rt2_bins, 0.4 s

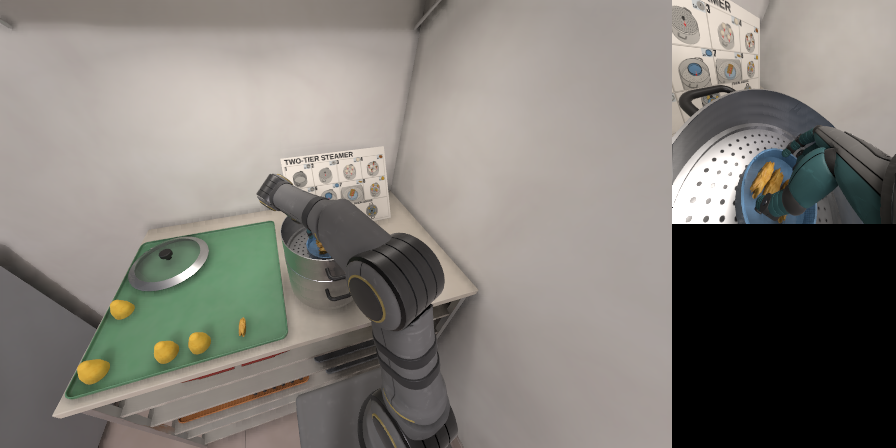R 488 43 179, 16 1 -99, 5 -100 0, 37, tips 13 6 104, 13 74 105, 6 36 58. Base. Camera 21 136 618, 73 -21 -65, -27 -96 0

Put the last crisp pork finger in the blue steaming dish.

0 113 163 169 128 128 179 135 128 128 128 127 128 128 128 128 130 128 128 128
